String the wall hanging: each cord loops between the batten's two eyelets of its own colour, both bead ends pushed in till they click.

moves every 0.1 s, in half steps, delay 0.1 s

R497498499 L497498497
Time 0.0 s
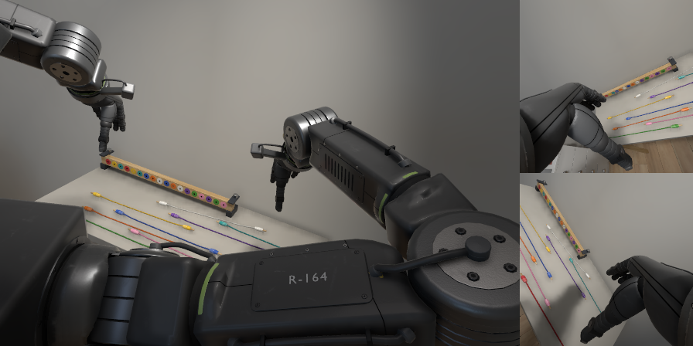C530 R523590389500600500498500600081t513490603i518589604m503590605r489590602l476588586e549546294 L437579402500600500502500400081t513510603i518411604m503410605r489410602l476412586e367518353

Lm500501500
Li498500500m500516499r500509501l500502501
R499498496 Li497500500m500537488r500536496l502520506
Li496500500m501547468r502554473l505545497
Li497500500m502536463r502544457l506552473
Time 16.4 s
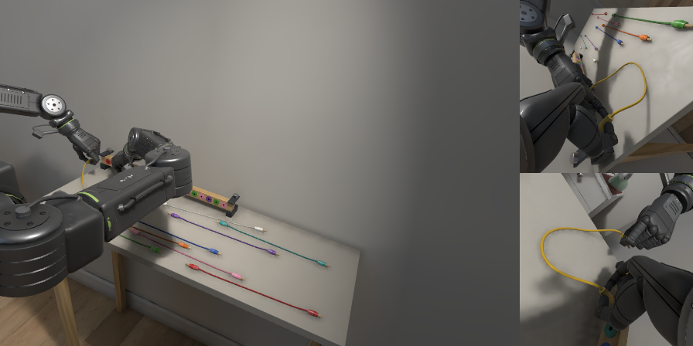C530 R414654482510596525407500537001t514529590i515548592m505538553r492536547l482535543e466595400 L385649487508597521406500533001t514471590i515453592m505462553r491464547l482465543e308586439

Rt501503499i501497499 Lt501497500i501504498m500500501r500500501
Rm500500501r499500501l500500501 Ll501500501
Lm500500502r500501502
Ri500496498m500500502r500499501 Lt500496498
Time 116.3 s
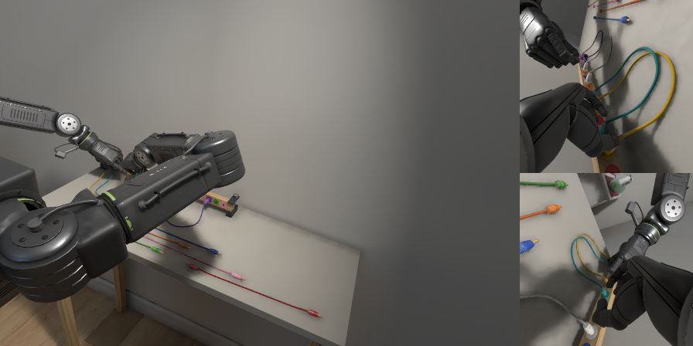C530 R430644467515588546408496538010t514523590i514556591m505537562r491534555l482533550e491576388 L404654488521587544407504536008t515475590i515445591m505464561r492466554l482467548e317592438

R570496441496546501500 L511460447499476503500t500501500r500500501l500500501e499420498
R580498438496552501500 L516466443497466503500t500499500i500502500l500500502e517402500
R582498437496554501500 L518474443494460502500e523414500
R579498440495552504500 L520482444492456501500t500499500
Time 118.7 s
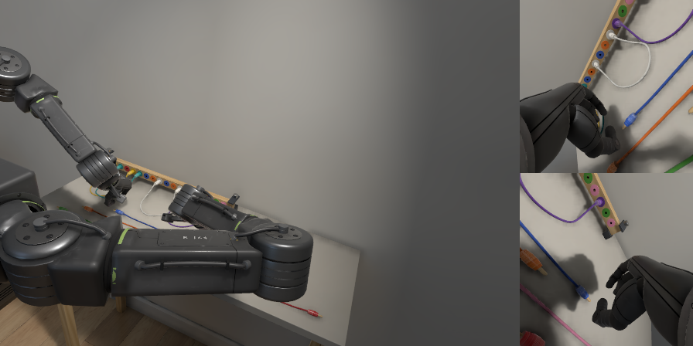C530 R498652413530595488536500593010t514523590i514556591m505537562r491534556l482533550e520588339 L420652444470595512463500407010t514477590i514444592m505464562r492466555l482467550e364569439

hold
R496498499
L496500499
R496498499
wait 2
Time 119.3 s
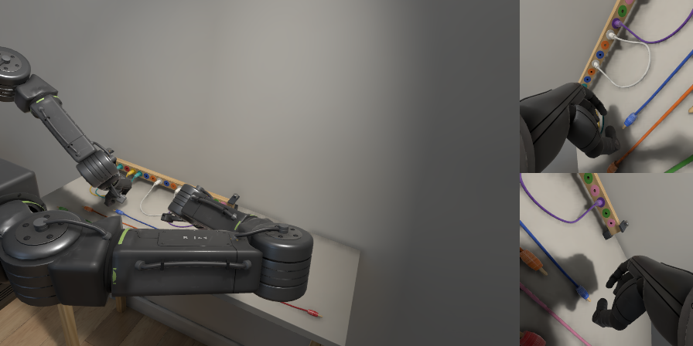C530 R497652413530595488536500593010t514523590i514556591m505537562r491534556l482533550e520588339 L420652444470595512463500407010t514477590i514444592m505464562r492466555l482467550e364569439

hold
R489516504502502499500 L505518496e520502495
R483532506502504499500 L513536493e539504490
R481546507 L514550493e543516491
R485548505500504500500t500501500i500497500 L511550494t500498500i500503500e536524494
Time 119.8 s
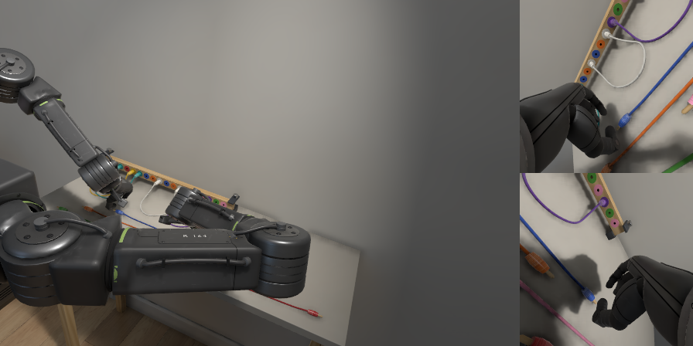C530 R496655414530595488537500593010t514523590i514556591m505537562r491534556l482533550e520589341 L421655444470595512463500407010t514477590i514444592m505464562r492466555l482467550e366569438

R490542501t500503500i500495500 L505542496t501496500i501505500e521528499
R494530500t500503500i501495500 L501530497i501505500
R496516499t500503500i501495500 L499518498t500497500i501506500
Rt500503500i501495500 Lt500498500i501505500
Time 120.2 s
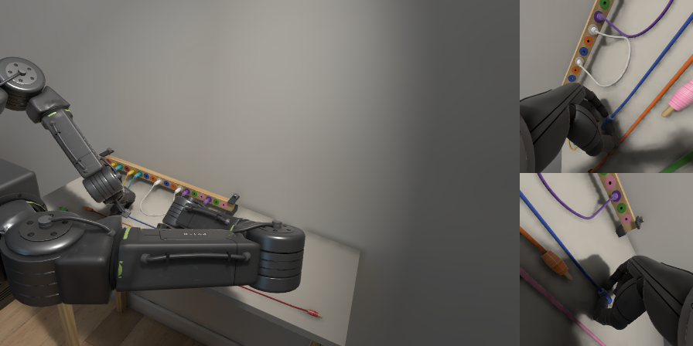C530 R495662415530595488539500592006t514526591i515552592m505537562r491534556l482533550e519592345 L423662443470595512463500407005t515474591i515449592m505464562r492466555l482467550e371573438

Ri500495500 Lt500498500i501505500
Rt500502500i500496501 Lt500502500i499500500
Rt500500499i500499499 Lt500499499i500502499m500500499r500500499l500500499
Rt501503498i501497498m500500498r500500498l500500498 Lt501496498i501504498m500500497r500500497l501500498
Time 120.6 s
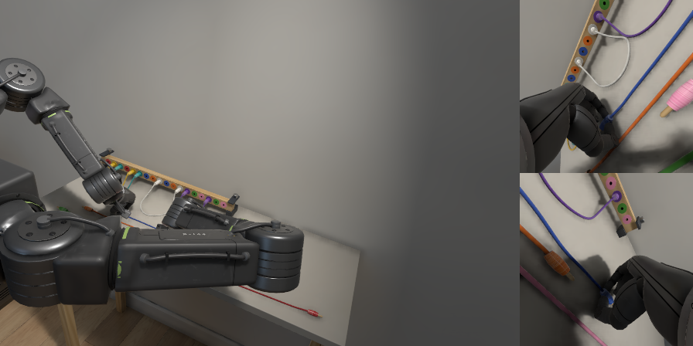C530 R494662415530595488539499592002t514527591i515548592m505537562r491534556l482533550e519592345 L423662443470595512463500407003t514473590i515452591m505464562r492466555l482467550e371573438

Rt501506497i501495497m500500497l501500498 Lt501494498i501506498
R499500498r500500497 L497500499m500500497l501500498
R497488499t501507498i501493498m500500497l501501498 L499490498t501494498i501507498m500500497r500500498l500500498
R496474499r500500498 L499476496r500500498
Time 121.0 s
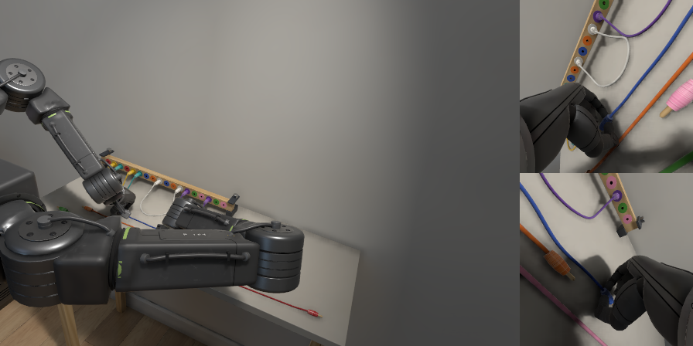C530 R495663415530595488539500592001t515528589i516548590m505537560r491534553l482533548e519592345 L423663443470595512463500407001t515472590i516452590m505464559r492466553l483467548e371573438

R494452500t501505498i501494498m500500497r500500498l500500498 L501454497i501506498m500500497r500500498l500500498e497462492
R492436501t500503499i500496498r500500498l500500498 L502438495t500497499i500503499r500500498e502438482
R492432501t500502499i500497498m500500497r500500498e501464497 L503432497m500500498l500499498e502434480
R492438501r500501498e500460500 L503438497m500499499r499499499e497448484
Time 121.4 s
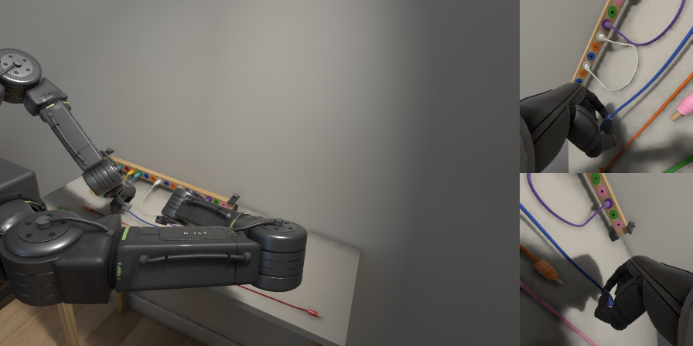C530 R494655415530595488539500592001t515528590i515547592m505537556r492534551l482533546e519590344 L423655443470595512463500407001t515472590i516453592m505464556r492467550l482467546e371568437

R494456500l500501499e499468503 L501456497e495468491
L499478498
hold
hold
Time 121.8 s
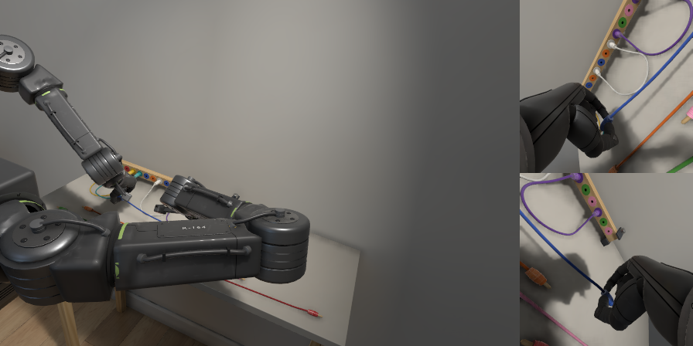C530 R493648415530595488539500592002t515528590i515547591m505537555r492535549l482534544e519585344 L424648443470595512463500407002t515472590i515453592m505463555r491466549l482466545e370561434

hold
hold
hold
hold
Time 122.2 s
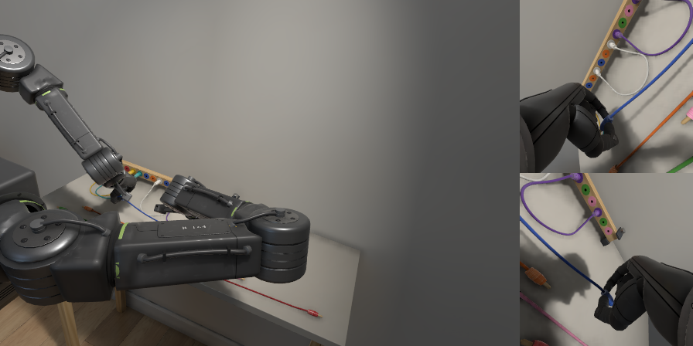C530 R493648415530595488539500592002t515528590i515547591m505537555r492535549l482534544e519584344 L424648443470595512463500407002t515472590i515453592m505463555r491466549l482466545e370561434

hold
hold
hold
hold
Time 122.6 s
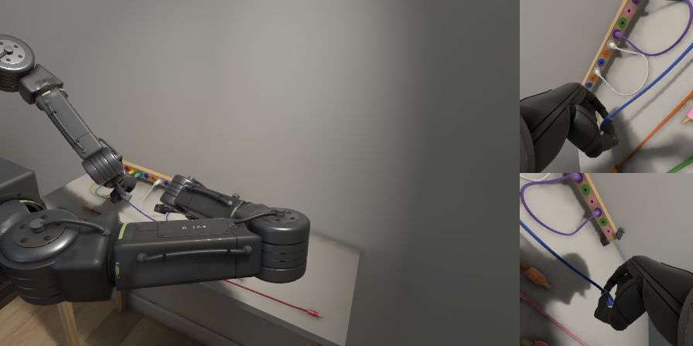C530 R493648415530595488539500592002t515528590i515547591m505537555r492535549l482534544e519584344 L424648443470595512463500407002t515472590i515453592m505463555r491466549l482466545e370561434

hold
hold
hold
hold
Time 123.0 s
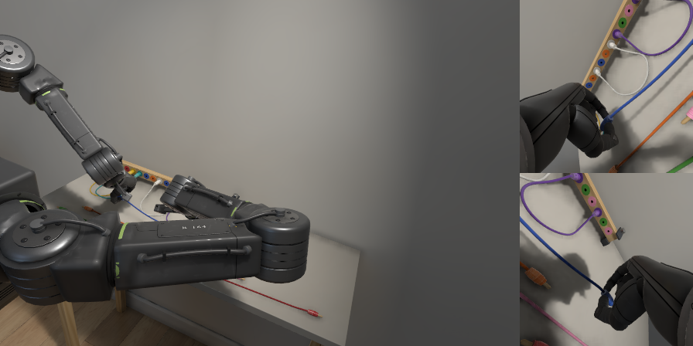C530 R493648415530595488539500592002t515528590i515547591m505537555r492535549l482534544e519584344 L424648443470595512463500407002t515472590i515453592m505463555r491466549l482466545e370561434

R494498502500498500500 L496498501500502500500
R476494515502484499500 L490494508500514500500
R451492530504470499500 L483492519499528498500t501498500i501503498m500500501r500499500
R424486548506452498500 L475488530497546497500
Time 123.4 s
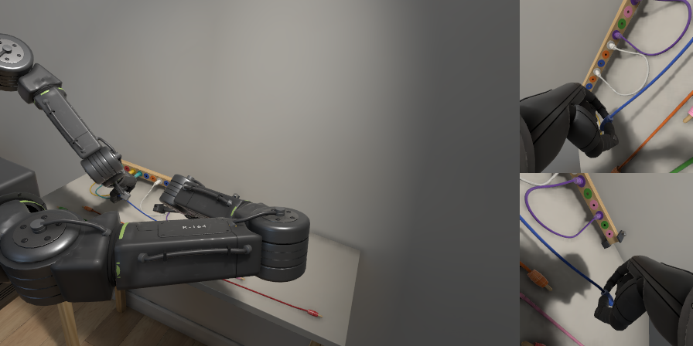C530 R491648417530595489534499594002t515528590i515547591m505537555r492535549l482534544e519584345 L423648444470595513459500409002t515472590i515453592m505463555r491466549l482466545e369560435

R405484561506440500500e485488552 L468486537497558497500e401496520
R394482567507432502500i501497498m500500501e482486557 L463482541497564497500t500496498i500504497e376510523
R391482570507430502500t500504499i501496498m500501500e478486559 L462482541497566497500t500495498m500500499r500499499l500499499e361530522
R389482571508428504500t500504498i501495497m500501499r500501499l500500499e475488562 L462482543496568495500t500494497i501505497m500500498r500499498e359540514
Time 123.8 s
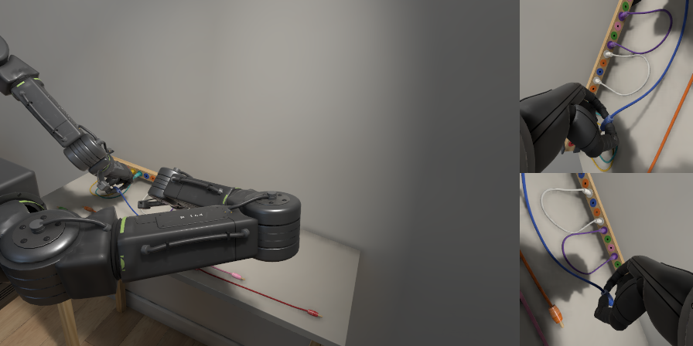C530 R476646427532595503501496600002t515528590i516547591m505537555r492535549l482534544e517583353 L419646450477595520432499427002t515473591i516453591m505463556r491465549l482466545e354559438

R389482571508428504500t500505498e471488563 L462482543496568495500i501506497e368544504
R389482571506428506500t501506497i501494496r500501498e468486564 L463482545497568497500t500493497l500500499e380540496
R392484572506428506500i502493496m500500499l500501499e464484566 L462484543497568497500i502507496m500499499e400534489
R399488574506426506500 L469486543497568497500t501492497i502508496r500500499e421528488
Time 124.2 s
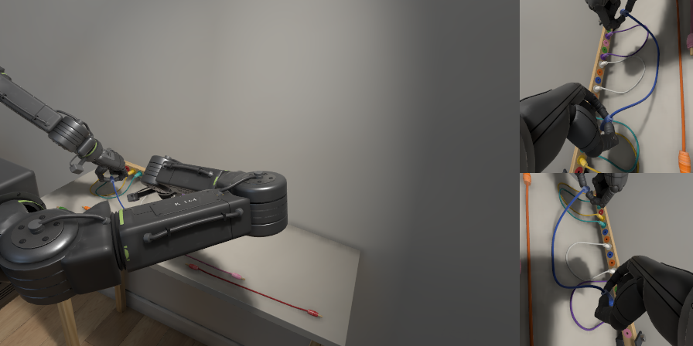C530 R457643440525595518461493592002t515528590i516547591m505538554r492536548l482534543e512580363 L413643458488596524409499459002t515472590i516453591m505463554r492464548l482465543e332566439

R412496574505428507500t500507498i501492496 L477490542497566497500e448526491
R436512571505434507500 L491498539497560497500e472532499
R462524566503442508500e449476559 L501504534497554499500e494538506
R484530567505448507500e457504551 L511512530499550498500e508546512
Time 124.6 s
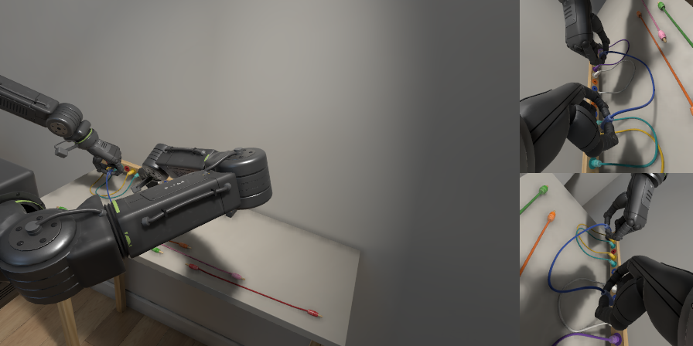C530 R443644453513595527428490568001t514528590i515547592m505538553r492536547l481535543e504576375 L410642465498597524400499495002t515472590i518453592m505462553r492464547l481465543e321570437

R499534570506454506500 L519520529497548499500e521556516
R510540571506456506500 L525528534497546499500
R514542559504458505500 L527532533497540499500
R515538543502464506500 L524530532499534498500
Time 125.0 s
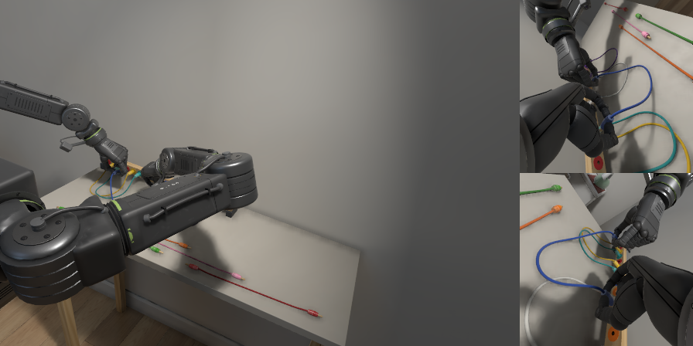C530 R442650465503595531412488546001t514528590i515547592m505538553r492536547l481535543e499583382 L413646471504597522402499522002t515472590i518453592m505462553r492464547l481465543e323579440

R509524525502476506500 L514520523499522498500
hold
R501502502
Rt501505498i501494496 L501498497t502495499i499506497
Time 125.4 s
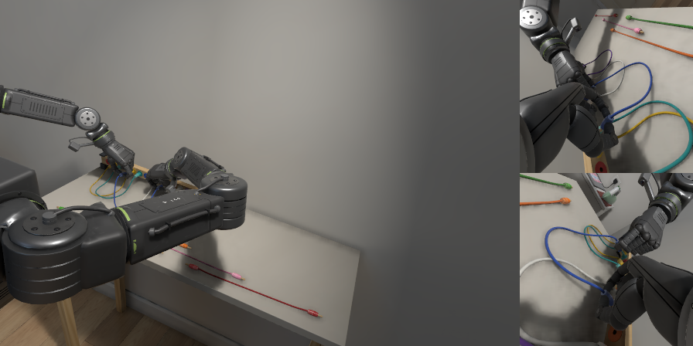C530 R443654469496595531407485534001t514528590i515547592m505538553r492536547l481535543e496597384 L415649475508598520406500534002t515472590i518453592m505462553r492464547l481465543e328586441

Rt501502499i501496497 Lt501497500i498504498
Rm500500501r500500501l501499501 Lm500501501r500500501l501500501
Lt501496499m500501502
R499498496m500500502 Lt501496498i501503498r500500502
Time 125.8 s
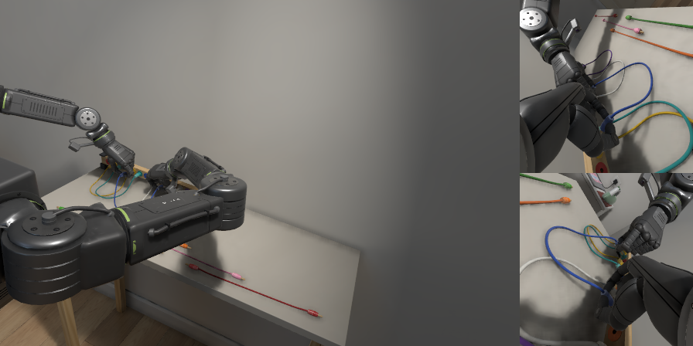C530 R444654470496595531407485534002t515527590i516547591m505538553r492536548l482535543e496598384 L416649475508598521406500534003t515473591i515453592m505462553r492464548l482465543e328587441

R501498496
hold
L501498497
hold
Rr500499501l500500501
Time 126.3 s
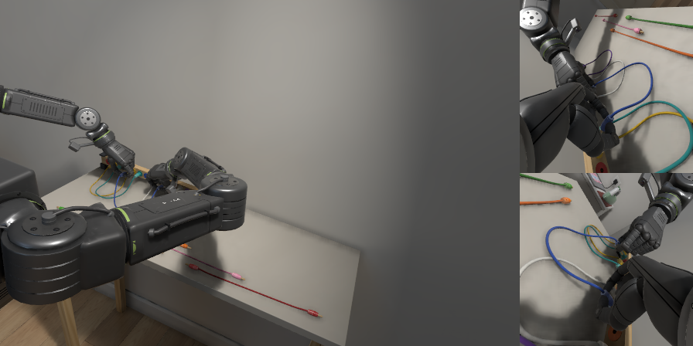C530 R444654469496595531407485534002t515527590i516547591m505538555r492536548l482534544e496598384 L416649475508598521406500534002t516473591i516453592m505463555r492464549l482465544e328587441

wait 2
R502498499
R504500501
R506500504
R505498507
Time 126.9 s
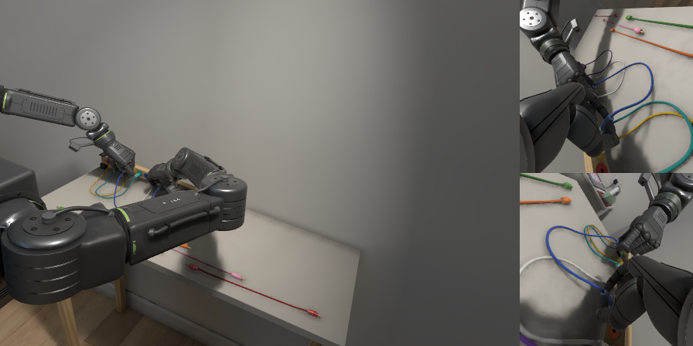C530 R444654470496595531407485534002t515527590i516547591m505538555r492535549l482534545e496598384 L416649475508598521406500534002t516473591i516453592m505463555r492464549l482465544e328587441

R505498507
R502498506
R501498504
hold
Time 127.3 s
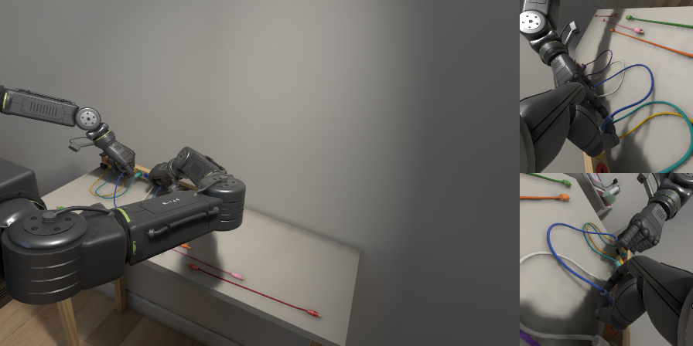C530 R445654471495595531407485534002t515527590i516547591m505538555r492535549l482534545e495598384 L416649475508598521406500534002t516473591i516453592m505463555r492464549l482465544e328587441

hold
hold
R502498499t500506498i501494496
R503500503500502500500t501509497i502491495
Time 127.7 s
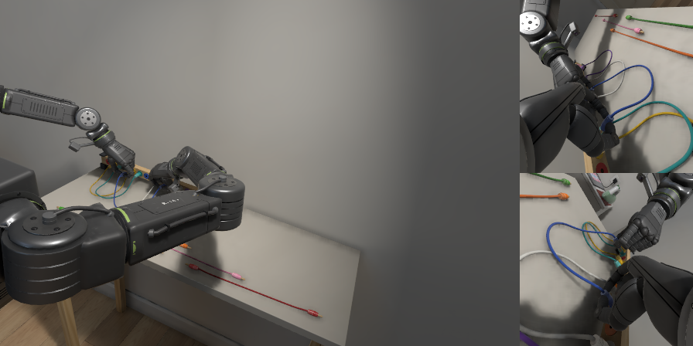C530 R445654471496595531407485534002t515527590i516546591m505538555r492535549l482534545e495599385 L416649474508598521406500534002t516473591i516453592m505463555r492464549l482465544e328587441

R504500505t501510496i502491494m500500499r500501499l500500499
R504500505500504500500i501490494m500500498r500501498
R502500506t500510496
R503500508502504499500t501512495i501488492l500501499
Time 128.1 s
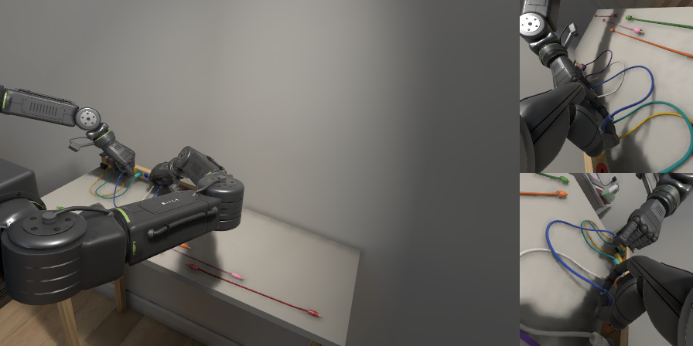C530 R445655472496595531408485535001t515529590i518546591m505538554r492536548l482534544e495599385 L416649474508598521406500534002t516473591i516453592m505463555r492464549l482465544e328587441

R505500507t501515493i500487492
R505500507t502517491i502485490
Rt502518489i503483488
Rt503519488i504482486
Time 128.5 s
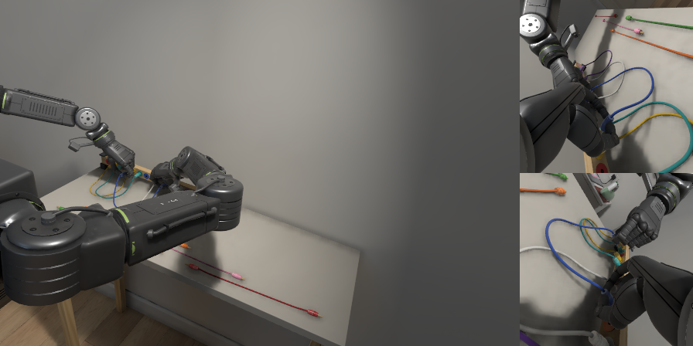C530 R446655473496595532408485536000t515529590i516546592m505538553r492536547l482535543e494599385 L416649474508597521406500534002t516473591i516453592m505463555r492464549l482465544e328587441

hold
R504500505t502519488
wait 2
R501500502t501510495i502490494
R499500498t500499500i500499500
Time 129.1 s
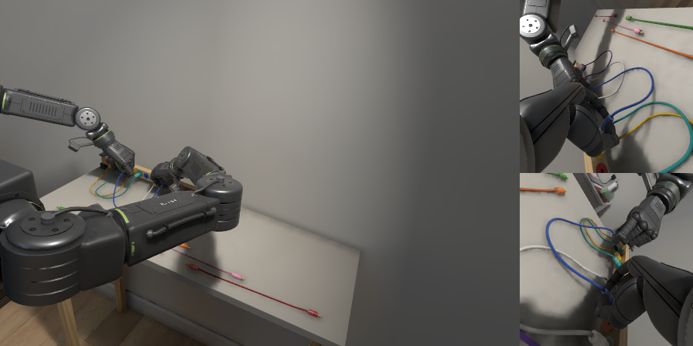C530 R446655473496595532408484536000t515530590i516546592m505538553r492536547l482535543e494599385 L416649474508597521406500534002t516473591i516453592m505463555r492464549l482465544e328587441

Ri500501500
Rt500499500i500502500
R499500496505502496500t500499500i500503500
R497498492511502490500t500498500i500503500e508478497
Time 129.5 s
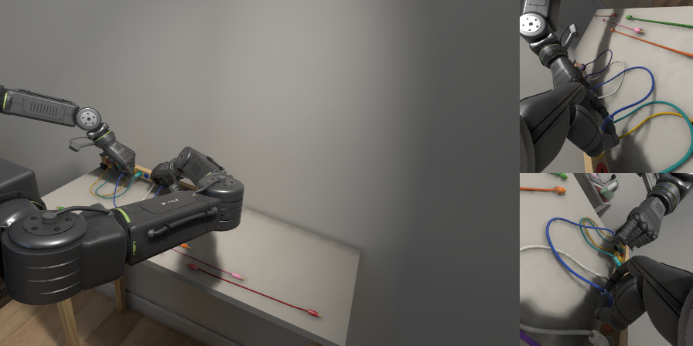C530 R446655473497595532408485536003t515527590i516547591m505538553r492536547l482535543e494599385 L416649475508598521406500534002t516473591i516453592m505463555r492464549l482465544e328587442

R493498487515504482500t500497500i499505500
R491498482517504477500
R490498478518502474500t500500499i499504501
R491498480519502476500t500503500i500499501m500499509r500498508l501497507
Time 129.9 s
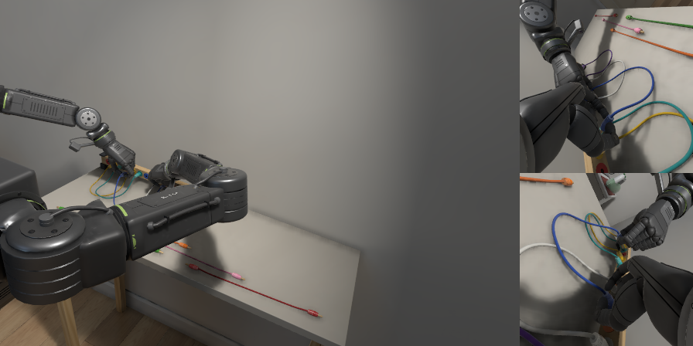C530 R445655472507591540408491537007t515525590i515551591m505538553r492536547l482535543e496593384 L416649475508598521406500534002t516473591i516453592m505463555r492464549l482465544e328587442

R493496486t500504501i501496501
R497498491506500492500t500504501i501495500
Rt500503501i501495500l500500502
Rt499503500i500495500
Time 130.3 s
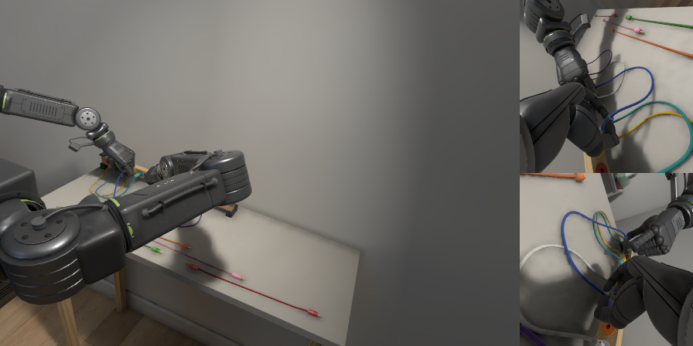C530 R445654470515587546407496537001t515529591i516548592m505536562r492534555l482532550e495584385 L416649475508598521406500534002t516473591i516453592m505463555r492464549l482465544e328587441

R499498498i500495500
Rt500504499i500496499
R501498504t500504499i501495498
R503500508t500505500i501495498
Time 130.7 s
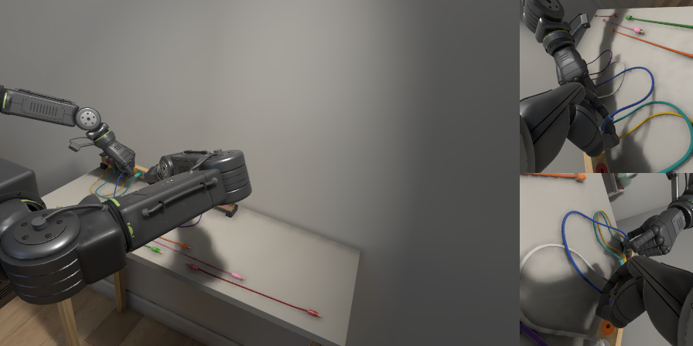C530 R445654470515587546407497537000t514531591i516544592m505536562r492534555l482533550e495584385 L416649474508598521406500534002t516473591i516453592m505463555r492464549l482465544e328587441

R504500511t500500499i500499499
R507500513t501507496i502493495m500500499r500500499l500500499
R508498516t502513492i503487491m500500497r500500497l500500498
R509500518t501513494i502488493l501500498
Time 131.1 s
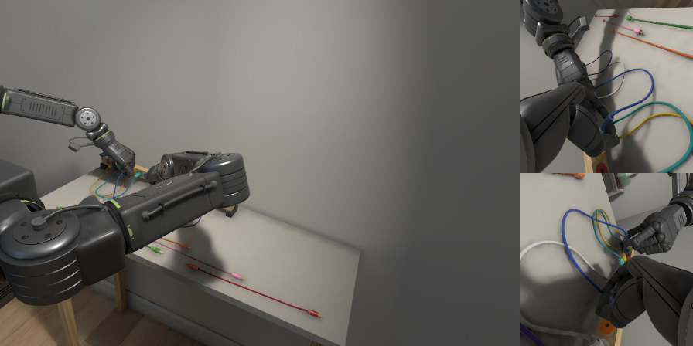C530 R445654471515587546407497537000t515531590i516543591m505536561r492534555l482533550e495586386 L416649474508597521406500534002t516473591i516453592m505463555r492464549l482465544e328587441

R507500514i503488492m500500497l501500498 Lt499496498i500504498l500500501
Rt502514493i503487492m500500497r500500498l501500498
Ri502487491r500500498l500500498
Rt502515492m500500497r500500498l500500498
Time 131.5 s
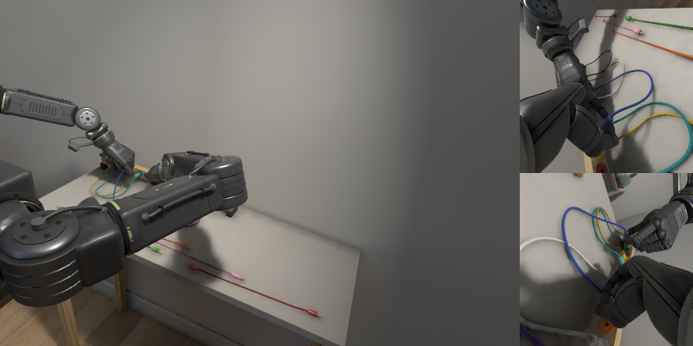C530 R445655472515588546407497537000t515531590i516543591m505537557r492534552l483533547e495587386 L416649474508597521406500534002t515473591i515453592m505463555r492464549l482465545e329587441

Rt502516491i503486490r500500498
Ri503485489m500500498r500501498l500501498
R505498507t501514492i502487491r500500499l500501499
R502498499t500506497i500497496m500500503r500500502l500500501
R499496492t500496501i499508500m500500505r500500505l500499503
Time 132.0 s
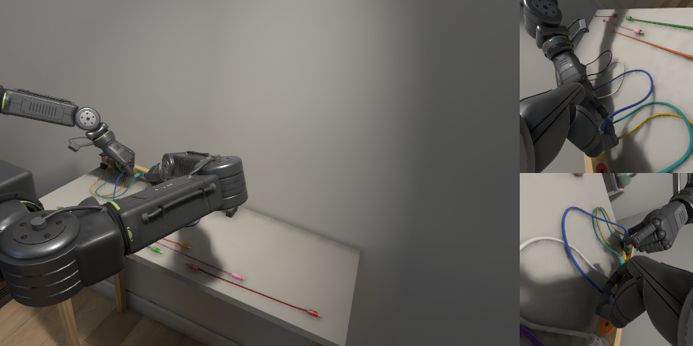C530 R446655472515587546407497537000t515531590i516543591m506537555r492534549l482533545e495587386 L416649474508597521406500534002t514473591i515453592m505463555r492464549l482465545e329587442

R498492488t499492501i498512501
R502476480t499490501i498513501r500500503e511472488 L509500497503502503500
R510454467i498511501m500500502l500500501e520460478 L523502494506504506500
R522442454t500498500i500505500m500500503r500500502l500500501e532454463 L541510496508508510500
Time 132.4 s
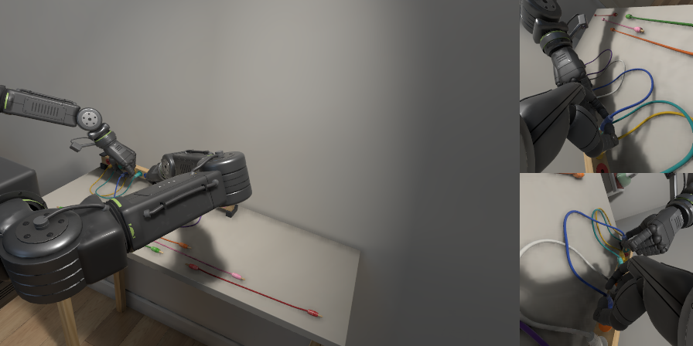C530 R446653471515587546407497537009t514524590i514555592m506537560r492534554l482532547e496585385 L417650475507597521406499534002t514473591i515453592m505463555r492464549l482465545e329587442

R532446442i500499500l500500502e540460452 L552518503508508512500
R536458439e544470444 L552522509508508512500
R533472444e539480448 L545522512508506510500
R523482456e527490463 L531516510506504506500t501495498i501505497r500500499l500500499
